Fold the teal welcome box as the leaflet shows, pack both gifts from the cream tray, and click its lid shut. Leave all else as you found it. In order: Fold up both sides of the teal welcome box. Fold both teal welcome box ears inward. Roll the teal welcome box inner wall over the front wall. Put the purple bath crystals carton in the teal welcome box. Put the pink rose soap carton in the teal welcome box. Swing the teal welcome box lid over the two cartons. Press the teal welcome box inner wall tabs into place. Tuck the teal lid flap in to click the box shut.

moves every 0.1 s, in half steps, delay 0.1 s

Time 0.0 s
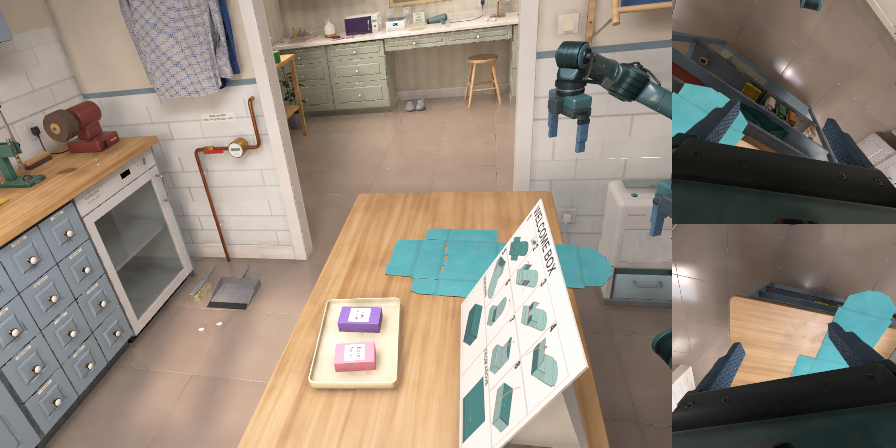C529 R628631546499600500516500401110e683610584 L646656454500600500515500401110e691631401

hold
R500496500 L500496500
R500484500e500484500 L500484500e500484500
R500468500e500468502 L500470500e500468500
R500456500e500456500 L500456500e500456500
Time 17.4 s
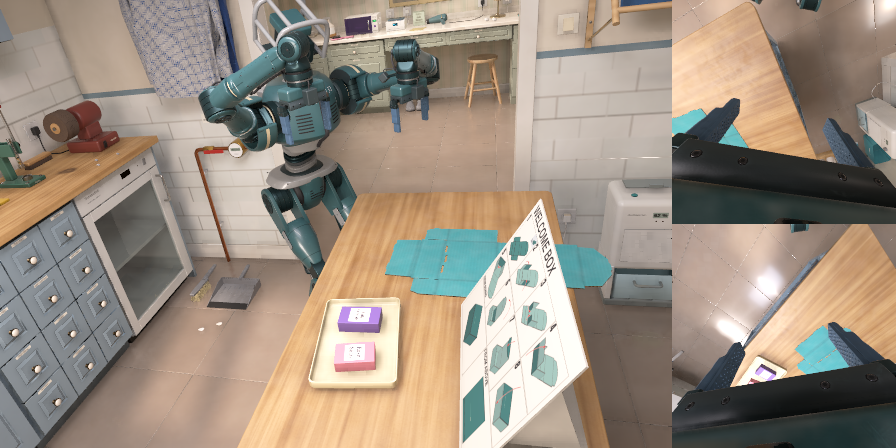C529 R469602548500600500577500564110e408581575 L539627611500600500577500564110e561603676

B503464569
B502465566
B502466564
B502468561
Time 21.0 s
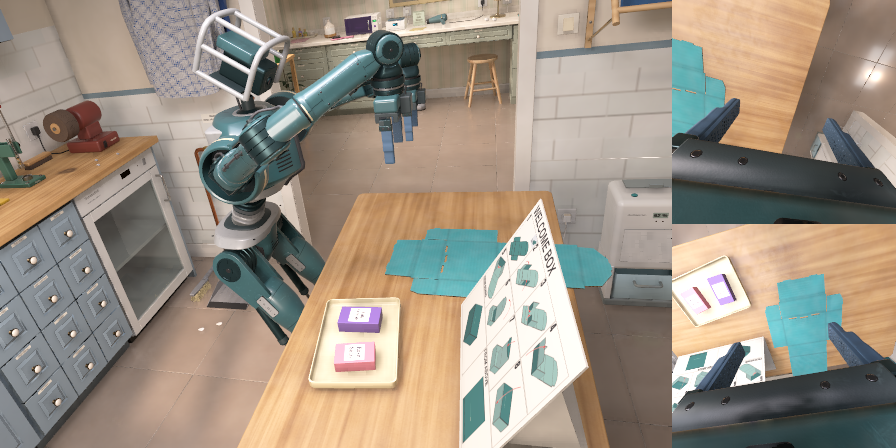C529 R515602500501600500526500597110e450581487 L536627591500600500526500596110e517603657

B505464501
B505466500
B505468500
B504470500
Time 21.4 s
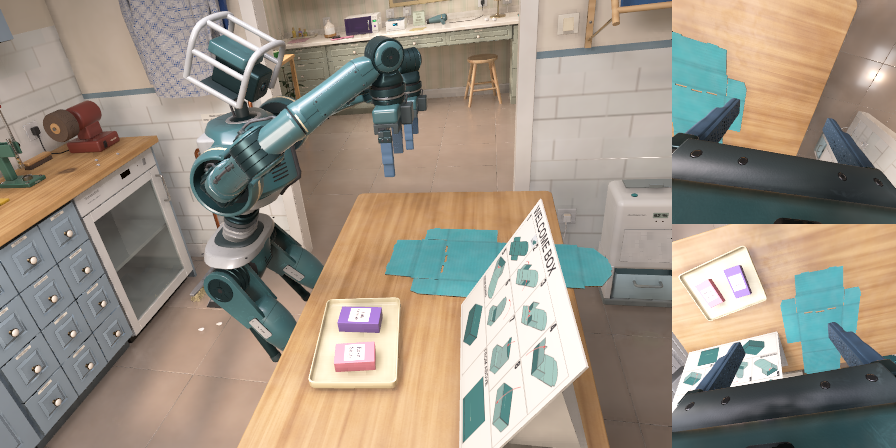C529 R513602484501600500526500597110e448581471 L534627575500600500526500597110e515603641

B503473500
B503475500
B503478500
B503482500
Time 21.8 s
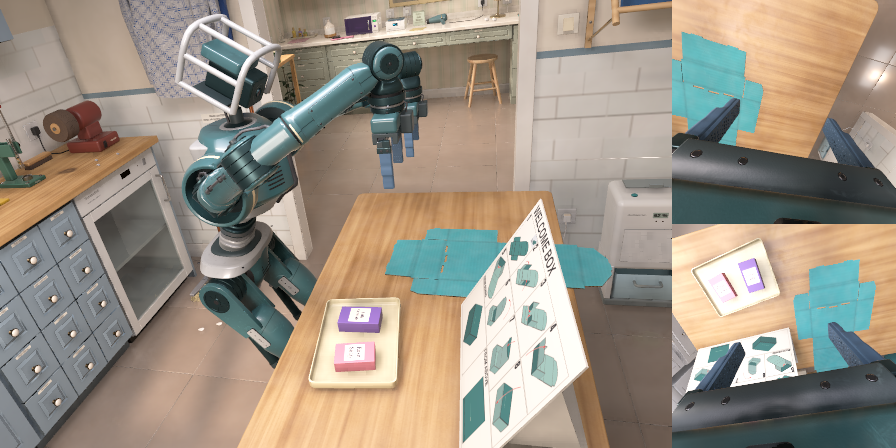C529 R512602472501600500526500597110e446581459 L533627563500600500526500597110e514603629

B502486500
B502489500
B501492500
hold
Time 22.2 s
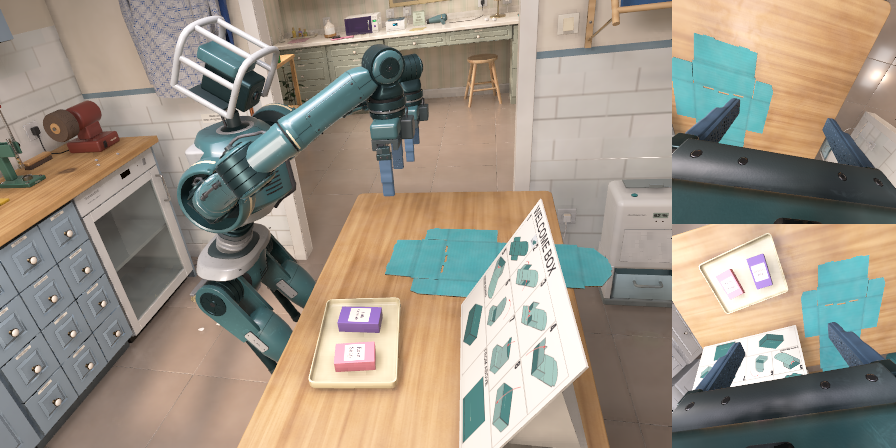C529 R511602465501600500526500597110e446581452 L532627556500600500526500597110e513603622

hold
hold
hold
hold
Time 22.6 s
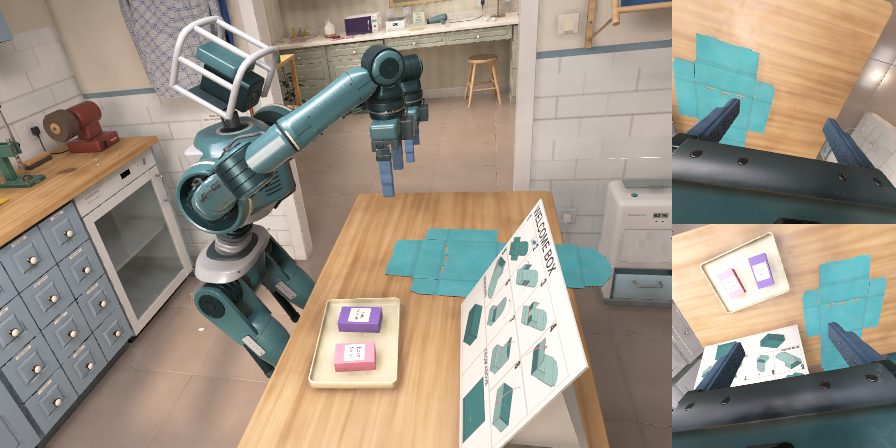C529 R511602464501600500526500597110e445581451 L532627555500600500526500597110e513603621

R510516508500544500500e494480510 L510508492500458500500e492468504
R522536518498588500500e496472516 L520518486502414500500e482438500
R528550522498606502500e508486516 L528522486502398500500e482440492
R532558526498606502500e520500514 L530528482500398500500e492472482
